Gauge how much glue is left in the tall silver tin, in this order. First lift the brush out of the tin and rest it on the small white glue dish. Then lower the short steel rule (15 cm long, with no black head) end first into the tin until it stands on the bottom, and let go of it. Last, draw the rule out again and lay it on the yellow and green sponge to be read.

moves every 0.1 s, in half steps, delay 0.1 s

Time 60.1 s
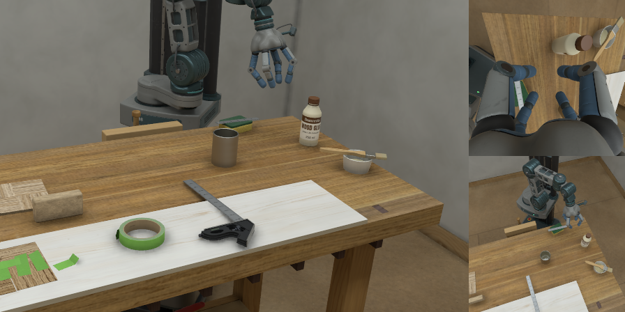C524 R541639714528594480468489406061t500460657i539500658m500540658r461500657e459580762

hold
hold
hold
hold
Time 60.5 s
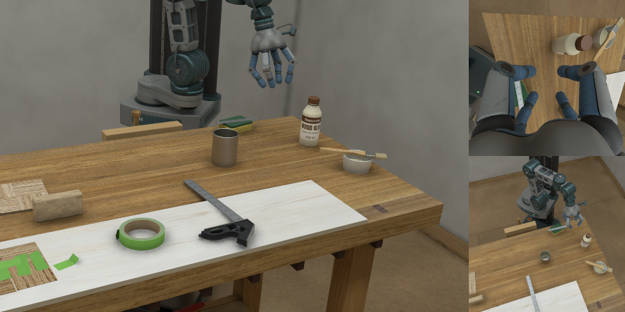C524 R541639714528594480468489406061t500460657i539500658m500540658r461500657e459580762

done
